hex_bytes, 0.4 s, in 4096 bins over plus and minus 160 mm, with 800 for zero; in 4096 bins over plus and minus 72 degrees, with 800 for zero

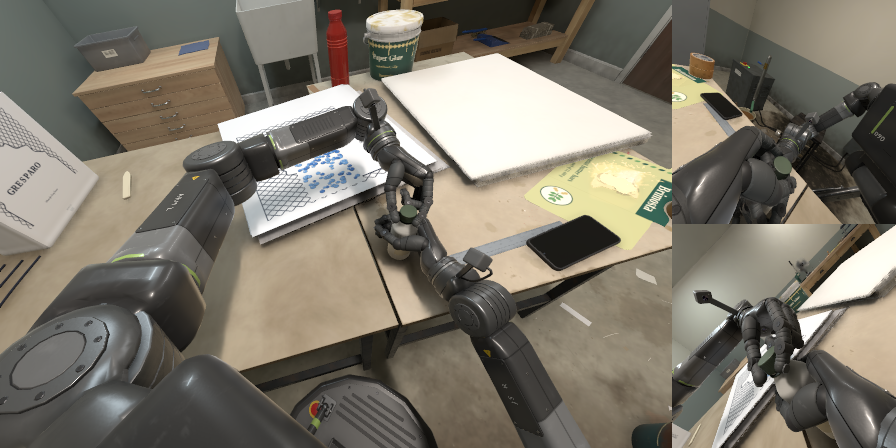R 49 408 302, -91 12 40, 40 0 92, 0, tips 16 43 120, 21 52 122, 5 37 117, -12 45 118, -28 84 110. L 87 349 276, -25 47 -85, -96 0 28, 8, tips 15 -33 125, 15 -69 126, 6 -43 74, -10 -40 66, -22 -39 60. Camera 1236, -8 79 61, 100 10 0

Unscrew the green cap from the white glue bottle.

800800800800800800FFF800800800800800800800800800800800800800800800800800800800800800FFF80E76B7D081A8B57CF8018037E58018017EB80A8017F2
